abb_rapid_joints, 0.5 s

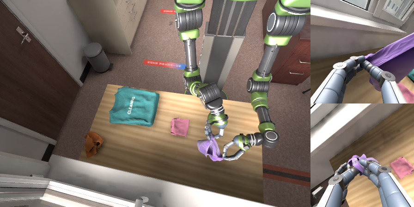R joints -21 23 122 14 -89 139, 605 -23 1137, 48 -5 -88, -46 -87 -20, 0, tips 0 -6 146, 12 2 148, -12 2 147. L joints 6 13 89 82 -88 39, 661 77 1002, 69 -61 -38, -56 -79 24, 0, tips 0 5 146, 12 -1 147, -12 -3 148. Torso joints 649. Base. Camera 881 -146 2022, -41 -20 -89, -21 97 -11
T_ROB_R: MoveAbsJ [-21.1,23.2,121.9,14.2,-89.1,138.6], vmax, fine, tool0;
T_ROB_R: g_MoveTo 0.0;
T_ROB_R: Set_thumb [0.0,-5.8,145.7];
T_ROB_R: Set_index [11.5,2.1,147.8];
T_ROB_R: Set_middle [-11.5,1.8,146.9];
T_ROB_L: MoveAbsJ [5.9,13.4,89.0,81.5,-88.0,38.5], vmax, fine, tool0;
T_ROB_L: g_MoveTo 0.0;
T_ROB_L: Set_thumb [0.0,5.4,146.1];
T_ROB_L: Set_index [11.5,-1.2,146.8];
T_ROB_L: Set_middle [-11.5,-2.9,147.8];
Set_torso [648.7];
Set_base [0.0,0.0,0.0];

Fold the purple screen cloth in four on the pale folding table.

T_ROB_R: MoveAbsJ [-20.8,20.5,124.2,18.3,-93.1,124.4], vmax, fine, tool0;
T_ROB_R: g_MoveTo 0.2;
T_ROB_R: Set_thumb [0.0,12.8,135.9];
T_ROB_R: Set_index [11.5,-13.4,139.9];
T_ROB_R: Set_middle [-11.5,-11.6,140.0];
T_ROB_L: MoveAbsJ [7.0,7.7,100.9,78.9,-80.5,58.1], vmax, fine, tool0;
T_ROB_L: g_MoveTo 0.3;
T_ROB_L: Set_thumb [0.0,-13.4,136.0];
T_ROB_L: Set_index [11.5,12.8,139.7];
T_ROB_L: Set_middle [-11.5,13.8,139.4];
